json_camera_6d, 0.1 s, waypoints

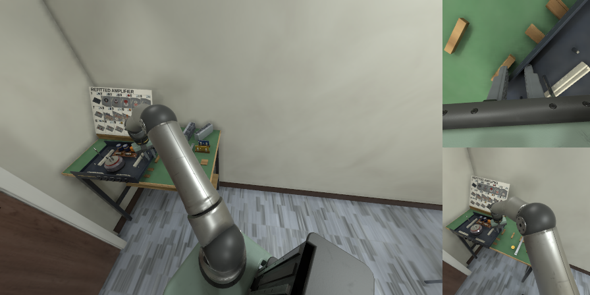R -404 55 855, 5 72 69, -81 44 -40, 23. Camera 688, 0 -71 -70
{"arm": {"position": [-0.404, 0.055, 0.855], "rotation": [0.589, 0.540, -0.601, -0.806, 0.438, -0.398], "gripper": 0.023}}

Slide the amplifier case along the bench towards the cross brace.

{"arm": {"position": [-0.344, 0.055, 0.841], "rotation": [0.619, 0.525, -0.584, -0.784, 0.456, -0.421], "gripper": 0.000}}
